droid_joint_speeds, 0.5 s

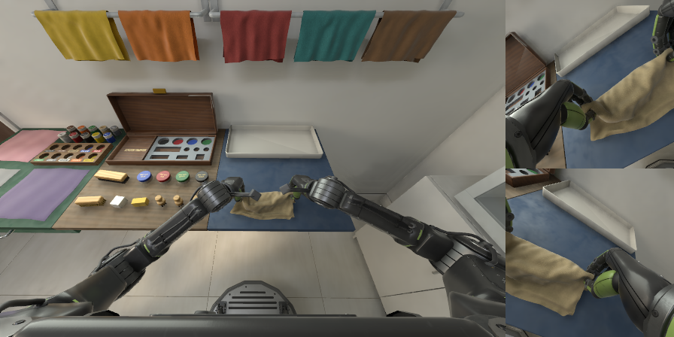R joints 36 47 -58 122 23 -74 68, 445 -149 854, 3 14 -99, 100 -1 2, 0, tips 16 44 121, 20 59 125, 4 58 124, -12 55 122, -28 57 109. L joints 24 22 -47 118 9 -84 52, 439 46 850, 4 -15 -99, -100 8 -5, 0, tips 16 -42 122, 21 -58 125, 4 -55 124, -13 -52 121, -27 -54 109. Torso joints 438. Base. Head 0 49. Camera 101 -1 1404, 66 0 -75, 0 -100 0

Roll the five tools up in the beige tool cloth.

[0.01, 0.00, 0.01, 0.01, 0.02, -0.02, -0.01, 1.00, 0.000, 0.000, 0.000, 0.000, 0.000, 0.000, 0.000, 0.000, 0.000, 0.000, 0.000, 0.000, 0.000, 0.000, 0.000, 0.02, 0.00, 0.01, 0.00, 0.03, 0.01, -0.03, 1.00, 0.000, 0.000, 0.000, 0.000, 0.000, 0.000, 0.000, 0.000, 0.000, 0.000, 0.000, 0.000, 0.000, 0.000, 0.000, 0.000, 0.000, 0.000, 0.000, 0.00, 0.00]
